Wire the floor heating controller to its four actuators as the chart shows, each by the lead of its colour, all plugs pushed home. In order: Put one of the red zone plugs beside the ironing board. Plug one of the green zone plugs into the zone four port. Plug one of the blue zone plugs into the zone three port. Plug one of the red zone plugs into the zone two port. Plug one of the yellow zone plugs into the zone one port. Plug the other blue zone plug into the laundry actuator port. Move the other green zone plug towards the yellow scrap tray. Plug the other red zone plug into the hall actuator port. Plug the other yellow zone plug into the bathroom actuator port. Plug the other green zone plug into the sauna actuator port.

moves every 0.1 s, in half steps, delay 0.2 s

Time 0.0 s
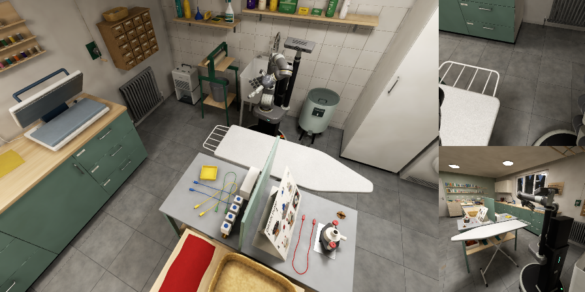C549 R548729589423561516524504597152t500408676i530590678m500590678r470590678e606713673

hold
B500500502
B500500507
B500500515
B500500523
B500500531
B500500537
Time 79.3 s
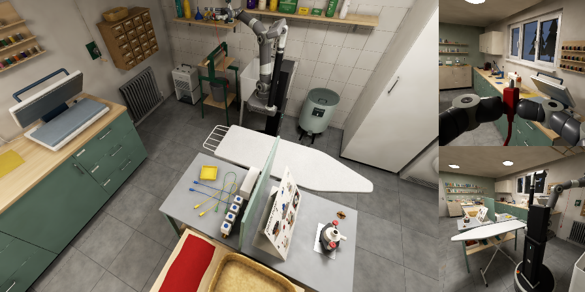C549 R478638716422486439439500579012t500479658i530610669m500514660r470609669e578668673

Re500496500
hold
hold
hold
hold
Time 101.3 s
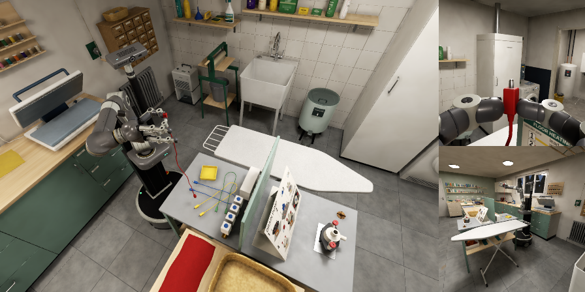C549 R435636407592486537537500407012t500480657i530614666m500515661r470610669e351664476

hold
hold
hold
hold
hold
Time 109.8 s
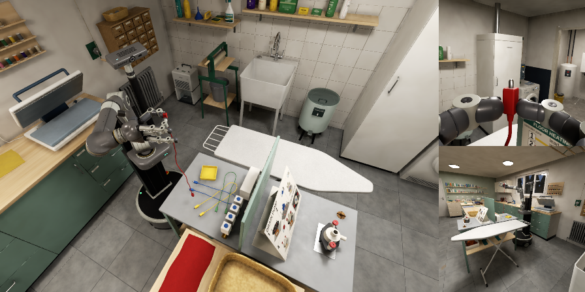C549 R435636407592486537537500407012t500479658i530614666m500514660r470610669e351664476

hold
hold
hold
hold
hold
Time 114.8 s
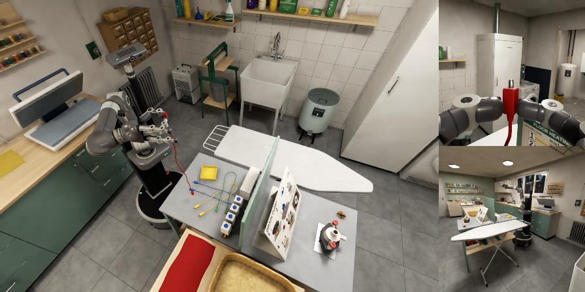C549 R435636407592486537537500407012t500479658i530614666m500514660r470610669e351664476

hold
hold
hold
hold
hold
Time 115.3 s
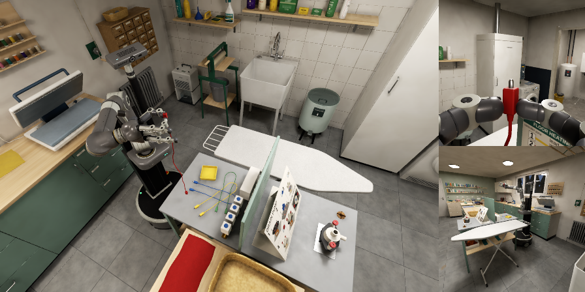C549 R435636407592486537537500407012t500479658i530614666m500514660r470610669e351664476

hold
hold
hold
hold
hold
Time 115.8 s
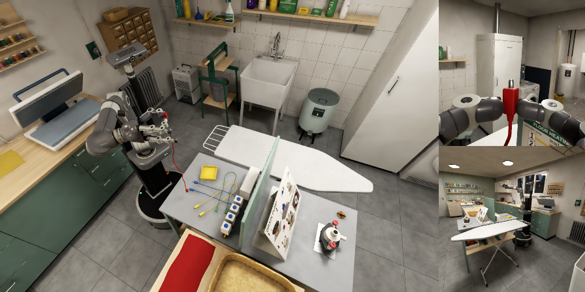C549 R435636407592486537537500407012t500479658i530614666m500514660r470610669e351664476

hold
hold
hold
hold
hold
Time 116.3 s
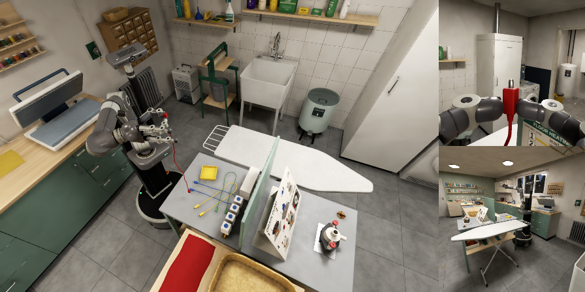C549 R435636407592486537537500407012t500479658i530614666m500514660r470610669e351664476

hold
hold
R494504496
R488508492500498500500
R486512487
R487514485500498500500
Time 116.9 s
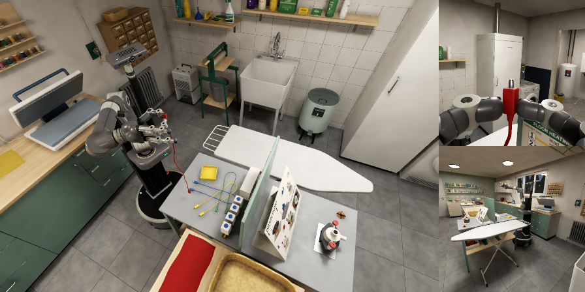C549 R434636406592486537537500407012t500479658i530614666m500514660r470610669e351664476

R486516487
R486518487500496502500
R486522487
R487526485498498502500
R487530485
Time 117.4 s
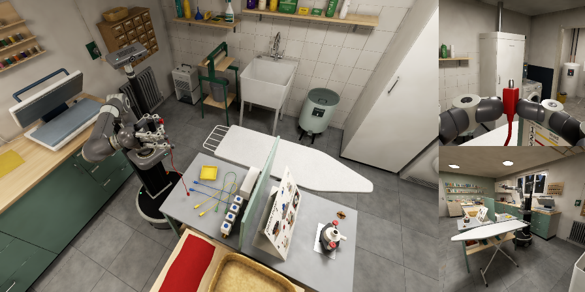C549 R431640403591486539539500408012t500479658i530614666m500514660r470610669e352665472

R487534481500496502500
R487540477500494504500
R487546472498494504500
R485552465496494504500
R483554461496494508500
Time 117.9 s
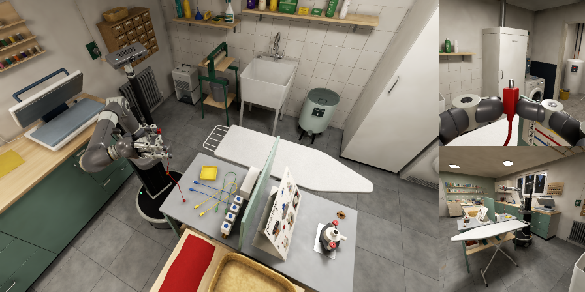C549 R427651397590489542542500409012t500479658i530614666m500514660r470610669e352666467

R482554457496494508500
R479556459496492510500i500501499m500494497
R475556463496490510500m500495497
R467554469494490510500e468522447
R461552483494488512500e452520458
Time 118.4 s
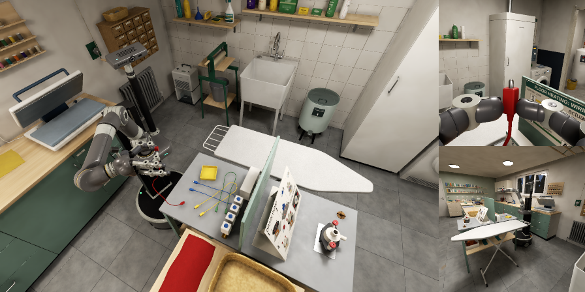C549 R421666387588497548548500412012t500479658i530613666m500514660r470610669e353671454

R454552494491488514500i500504497e449516470
R456552510491490514500e450508490
R457550526491490514500t500503499i500503498m500494497r500499500e452500506
R459550536489490514500i500500499r500498501e453498516
R464550541489490514500t500504499i500498501m500493496r500495503e457496520
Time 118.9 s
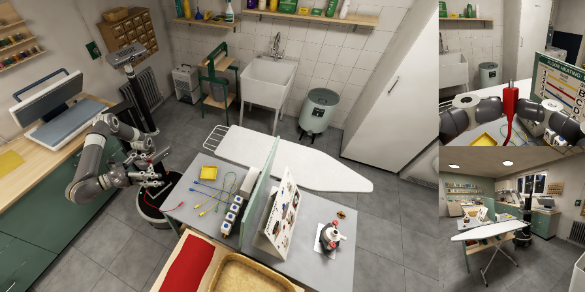C549 R411680384583509555556500417012t500479658i530613667m500514660r470610669e341675444

R478552547489488514500i500496503r500492504e465492527
R492554558489488514500t500504498i500492505m500492495r500492504e483486533
R506556566489488514500i500492505r500493504
R515556569489486514500i500496503r500494503
R524556563489488514500i500495502r500495503
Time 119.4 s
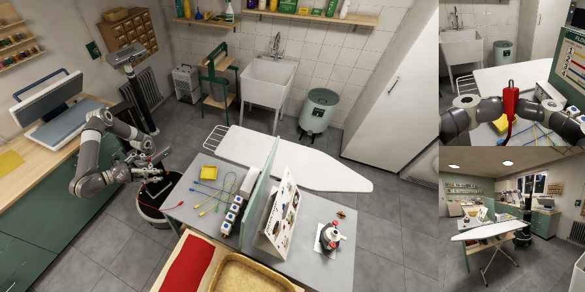C549 R403697399575525562564500423011t500480658i530608670m500514660r470601673e332673452

R522552549490490512500i500497502
R513530528i500501499r500498501
R504508508
Rt500503499m500493496r500499500
Rt500502500i500508495m500495498r500502499
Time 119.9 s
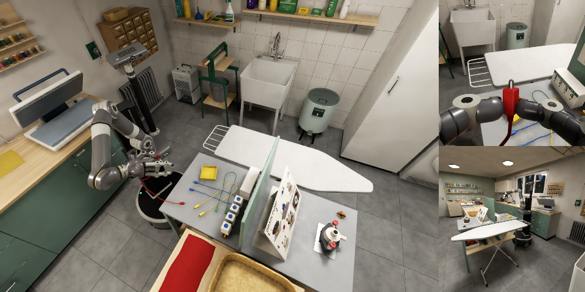C549 R407709412567535565570500428011t500480658i530600675m500514660r470595676e337668461

Rt500501500i500510493m500496498r500508496
Ri500511493r500510495
R500500500t500502499i500509493r500510495
Ri500508494r500507496
hold
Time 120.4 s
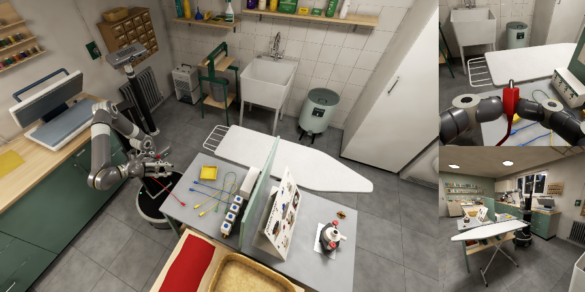C549 R407709412567536565570500428012t500479658i530608670m500514660r470603673e337668461

hold
Ri500506495r500502499
hold
hold
hold
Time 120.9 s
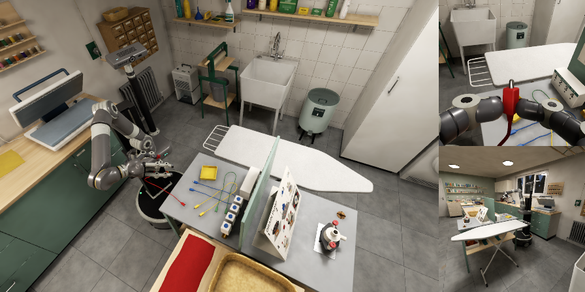C549 R407709412567536565570500428012t500479658i530610669m500514660r470609669e337668461

hold
hold
hold
hold
hold
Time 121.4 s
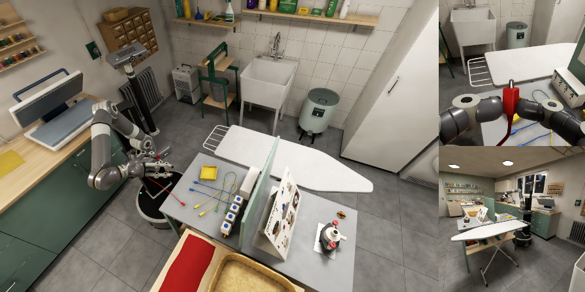C549 R407709412567536565570500428012t500479658i530610669m500514660r470609669e337668461

hold
hold
hold
hold
hold
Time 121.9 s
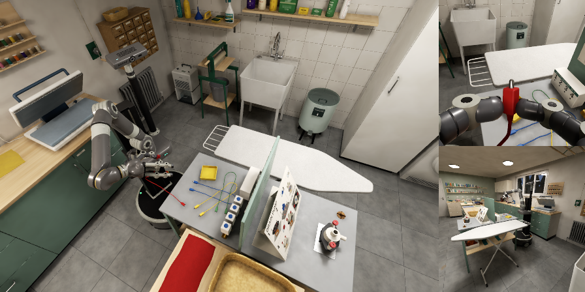C549 R407709412567536565570500428012t500479658i530610669m500514660r470609669e337668461

hold
hold
hold
Re484504495
Re472506493
